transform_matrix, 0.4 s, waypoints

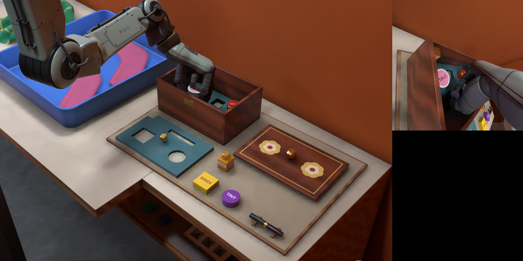R 476 78 63, -16 -28 -94, 87 -50 0, 13, tips 19 33 149, 21 74 150, 8 54 75, -13 51 67. Camera -92 -892 891, 39 67 -64, 86 -51 0
matrix: 0.472 0.866 -0.164 0.476 0.818 -0.500 -0.285 0.078 -0.329 0.000 -0.944 0.063; gripper: 0.013; thumb: 0.019 0.033 0.149; index: 0.021 0.074 0.150; middle: 0.008 0.054 0.075; ring: -0.013 0.051 0.067

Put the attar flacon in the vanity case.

matrix: 0.472 0.866 -0.165 0.476 0.818 -0.500 -0.285 0.078 -0.329 0.000 -0.944 0.065; gripper: 0.016; thumb: 0.019 0.032 0.149; index: 0.020 0.079 0.150; middle: 0.008 0.050 0.080; ring: -0.013 0.049 0.074
